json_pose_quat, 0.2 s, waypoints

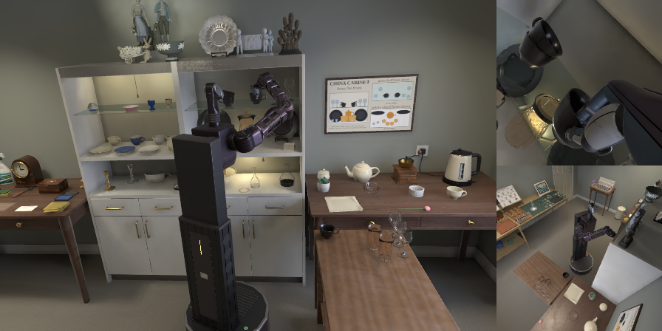R 565 40 1439, 29 25 -92, 59 71 38, 0, tips 13 31 104, 17 42 105, 3 40 103, -11 42 102, -23 50 91. Base. Camera -1323 -1046 1790, 80 50 -35, 51 -86 -6
{"arm": {"position": [0.565, 0.040, 1.439], "rotation": [0.093, 0.338, 0.921, 0.171], "gripper": 0.000, "thumb": [0.013, 0.031, 0.104], "index": [0.017, 0.042, 0.105], "middle": [0.003, 0.040, 0.103], "ring": [-0.011, 0.042, 0.102], "little": [-0.023, 0.050, 0.091]}, "base": [0.000, 0.000, 0.000]}

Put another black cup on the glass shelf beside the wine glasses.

{"arm": {"position": [0.615, 0.064, 1.437], "rotation": [0.092, 0.342, 0.921, 0.163], "thumb": [0.012, 0.061, 0.089], "index": [0.016, 0.018, 0.091], "middle": [0.004, 0.038, 0.102], "ring": [-0.009, 0.039, 0.100], "little": [-0.023, 0.048, 0.091]}}
